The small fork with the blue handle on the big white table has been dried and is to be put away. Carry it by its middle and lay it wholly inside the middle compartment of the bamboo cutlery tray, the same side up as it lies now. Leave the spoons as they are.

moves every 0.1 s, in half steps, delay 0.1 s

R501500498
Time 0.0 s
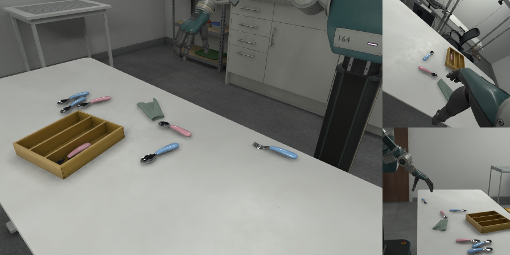C531 R504579500500600500431500428096t515488623i521606624m504606625r487607622l472604602e566473554

Rt507504501i500503499m500501500
Rt537527501i501509496m500509499r500504499
Rt557557487i503525486m500522495r499513495l497504497
Rt548581466i505530479m500538483r497528485l494509493
Rt508585454i504527478m500534480r496530480l490516486
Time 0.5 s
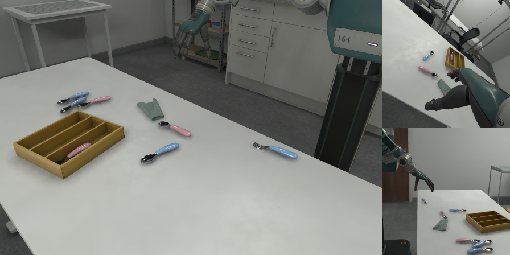C531 R503579500501600500431500428080t566528618i523622616m504624622r487617618l470606602e566473554

R503498500t485558465m501520484l491516485
Rt479528484i501505495m501508492r498509492l495507493
Rt489508497i499499501m500501499l498502497
Rt495494506i493475519m499479515r500489509l499498501
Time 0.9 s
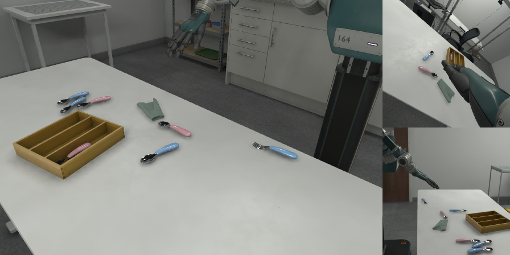C531 R504579500500600500431500428031t561600576i526640601m505652603r483643600l462619590e566473555

Rt492479512i490442527m499425519r502448521l502476513
Rt483465510i494422518m501400483r506409498l510438506
Rt472457499i498440505m503424454r507417458l515427475
Rt474466493m502470456r504456451l512451458
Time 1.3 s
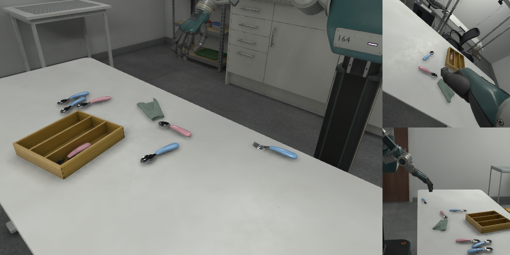C531 R504579500501600500431500428000t545574588i516570629m505557607r488564611l469568603e566473555

Rt482478494l507485468
Rt493493497i500496499r500499492l503499488
Rt497500499r500500495l501501494
Rt498513507i500498499m500500499
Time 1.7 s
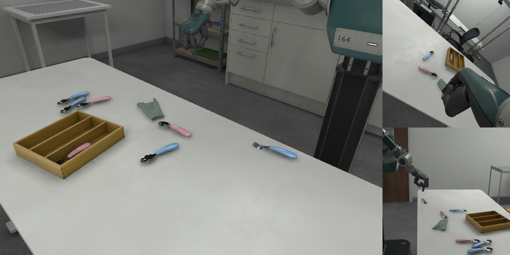C531 R504579500500600500431500428000t524546582i517552626m506544575r490540570l478538563e566473555

hold
Rt498503512
Rt498485517
Rt498480518
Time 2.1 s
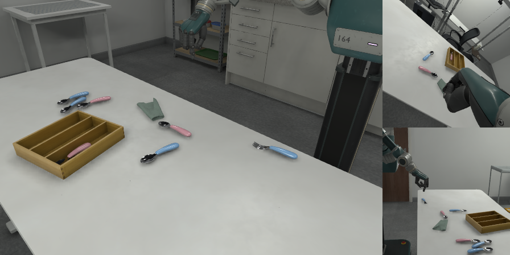C531 R504579500500600500431500428000t521553591i516557627m506544574r490540567l478539560e566473555

Rt498481516i501494499
Rt498484512
Rt498485510
Rt498485509
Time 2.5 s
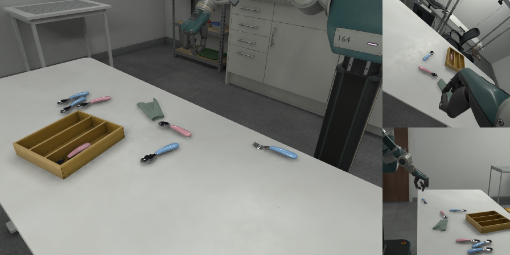C531 R504579500500600500431500428003t518529613i517550625m506544574r490540567l478539560e566473555

Rt498487507
Rt498490505
Rt499492504
Rt499493503
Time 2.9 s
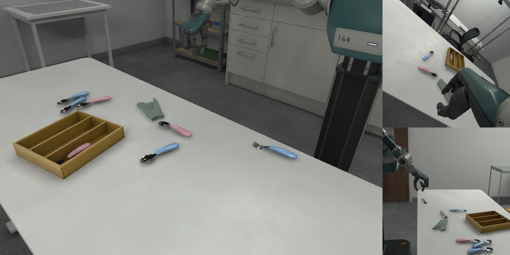C531 R504579500500600500431500428025t515507624i517550625m506544574r490540567l478539560e566473555

hold
hold
R502498497
hold
R504500498
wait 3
Re495498497
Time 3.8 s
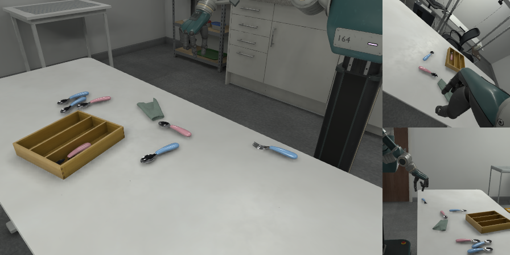C531 R504579499500600500431500428025t515507624i517550625m506544574r490540567l478539560e566473554

R501498498
Re494492488
hold
Re495494489
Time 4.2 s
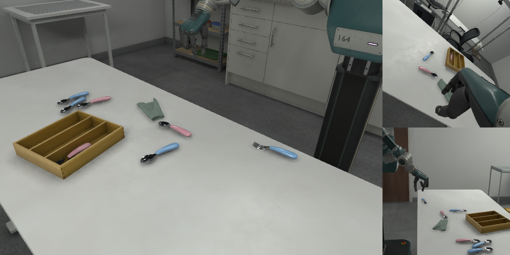C531 R504579500501600500430500428025t515507624i517550625m506544574r490540567l478539560e566471552

Re495494489
hold
R502498497e494496491
Re494494488
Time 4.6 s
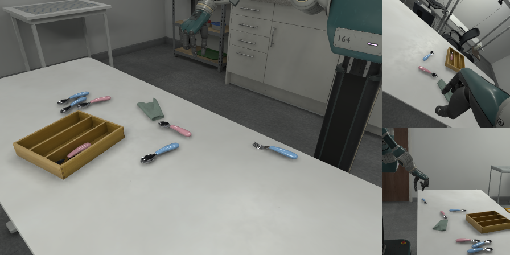C531 R504579499500600500431500428025t515507624i517550625m506544574r490540567l478539560e565469549

Re494494488
Re494496491
Re492494490
Re492494487
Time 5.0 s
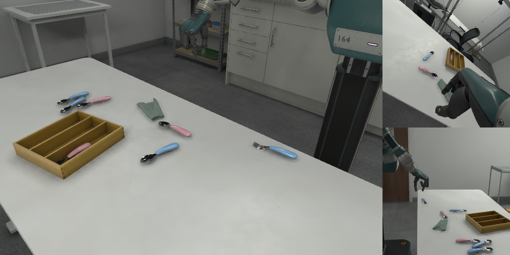C531 R504579499501600500430501428025t515507624i517550625m506544574r490540567l478539560e564467547

Re493492485
Re493492483
R501498498499500502500e491490479
Re488488472
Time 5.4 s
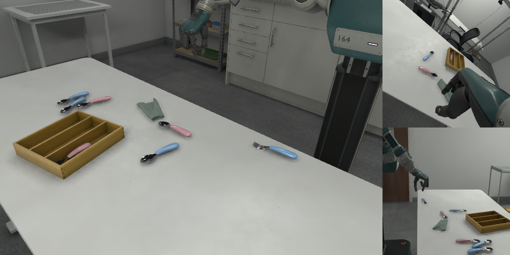C531 R504579499501600500430501428025t515507624i517550625m506544574r490540567l478539560e563465543

Re486484464
R501500498e484484460
R500500490e484494474
R498502479
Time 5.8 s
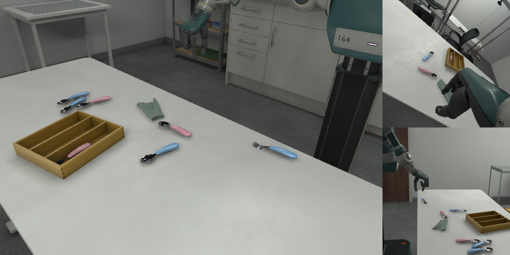C531 R504579499500600500430500428025t515507624i517550625m506544574r490540567l478539560e561462536

R496508461
R497514442
R503520419
R512524403500498500500e442628596
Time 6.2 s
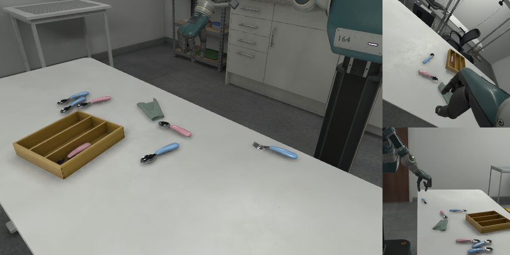C531 R503581490500600500430500428025t515507624i517550625m506544574r490540567l478539560e556474550

R522524396e423626554
R532526395502500501500
R545528397502500501500
R554530406
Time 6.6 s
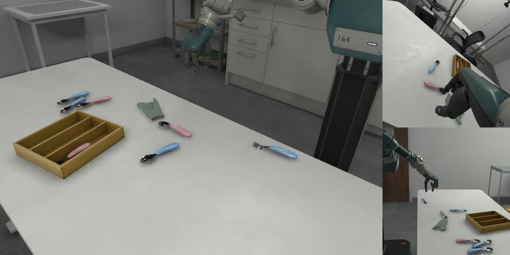C531 R507586468501600500431500428025t515507624i517550625m506544574r490540567l478539560e539501557

R560530418500496500500
R561528430498496499500
R566528437498494496500e473700462
R575530435498490496500
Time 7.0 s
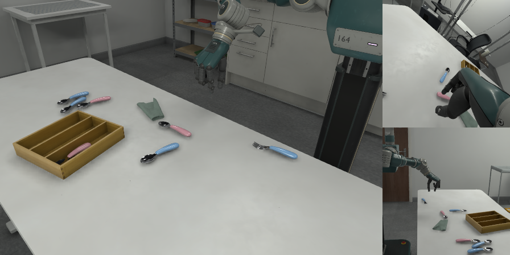C531 R519593452502600499432501427025t515507624i517550625m506544574r490540567l478539560e528542552

R583532434497488493500
R590536438499488492500
R592538445499488492500
R593540451497486493500
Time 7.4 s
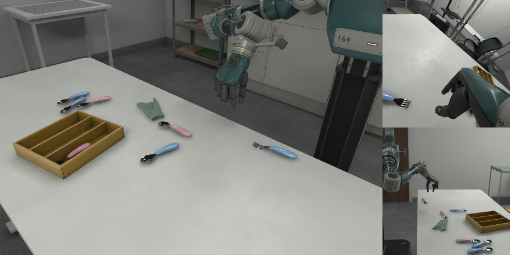C531 R537600438507600498438503421025t515507624i517550625m506544574r490540567l478539560e528571535

R591544457497488493500
R591548461499490492500
R583552465499492492500
R567554474499492494500
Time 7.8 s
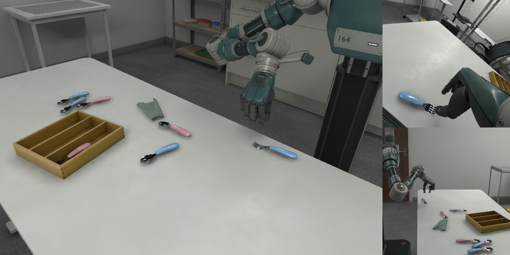C531 R556609429513599498445506417025t515507624i517550625m506544574r490540567l478539560e534587523

R548548485
R526536494e512512504
R511522498
hold
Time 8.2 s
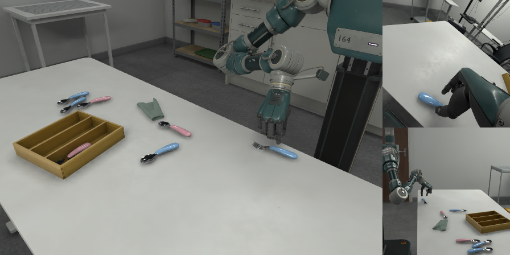C531 R565618426515599498448506415025t515507624i517550625m506544574r490540567l478539560e538591522

hold
hold
R504506501
R508514503
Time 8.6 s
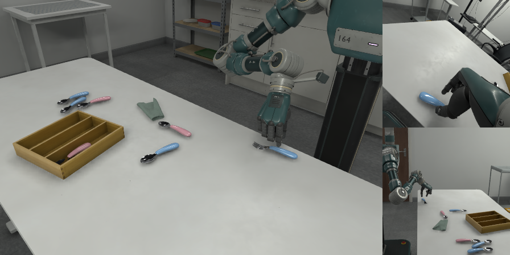C531 R565620426515599498447506415025t515507624i517550625m506544574r490540567l478539560e538591522

R508528503498502499500
R504538501
R502538501
R500528500
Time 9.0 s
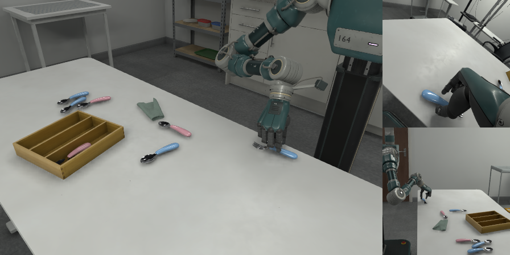C531 R565626427515599497447506416025t515507624i517550625m506544574r490540567l478539560e541592525

R501520498
R503516500
hold
hold
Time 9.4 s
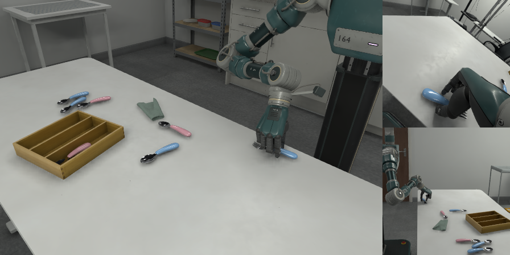C531 R565629426515599497447505416024t515507624i517549625m506544574r490540567l478539560e541592526

R505500506
R508494510
R507492507
hold
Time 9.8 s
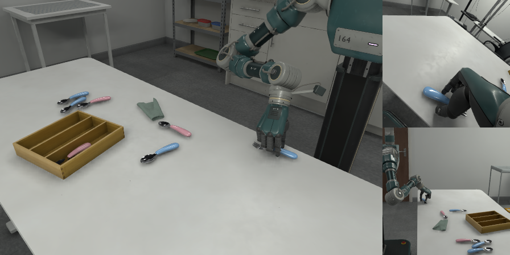C531 R566629428515599497447506416025t515507624i517550625m506544574r490540567l478539560e541592527

hold
hold
Rt500518500
hold
hold
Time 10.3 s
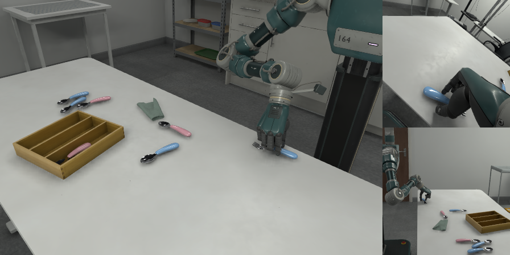C531 R566628428515599497447506416015t515516625i517550625m506544574r490540567l478539560e541592527

Rt500508499
Rt500510499
Rt501513498
Rt501514497
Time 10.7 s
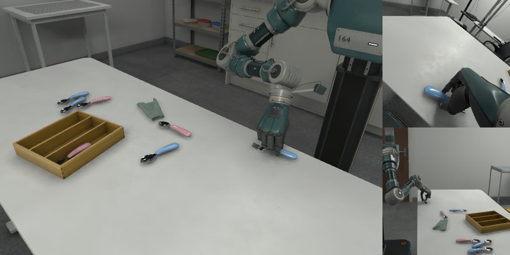C531 R566628428515599497447506416010t514524625i516553626m506544574r490540567l478539560e541592527

Rt502514497
Rt502512497
hold
hold
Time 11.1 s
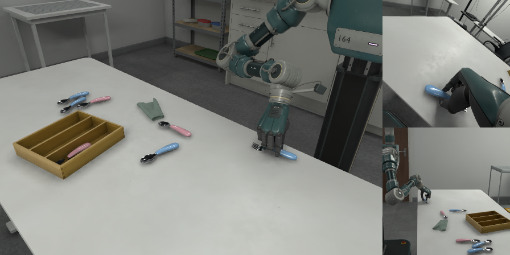C531 R566628428515599497447506416007t515528624i516556627m506544574r490540567l478539560e541592527

R503494500
R502486501
R500474500
R497462500
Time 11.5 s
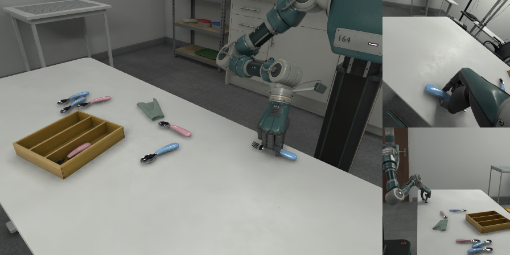C531 R566626428515599497447506416007t515528624i516557627m506544574r490540567l478539560e541592526

R490452500
R483448503
R482458502
R484476501
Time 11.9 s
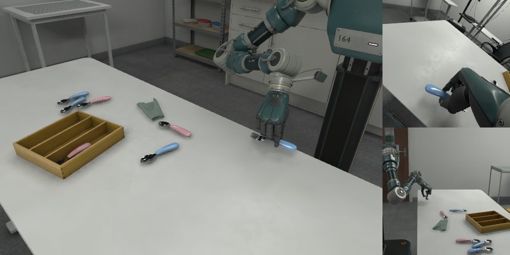C531 R563616428515599497447506416007t515528624i516557627m506544574r490540567l478539560e537589525

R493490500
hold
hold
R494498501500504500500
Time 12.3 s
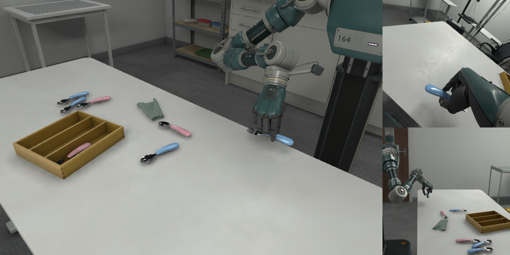C531 R561615428515599497447506416007t515528624i516557627m506544574r490540567l478539560e536588525

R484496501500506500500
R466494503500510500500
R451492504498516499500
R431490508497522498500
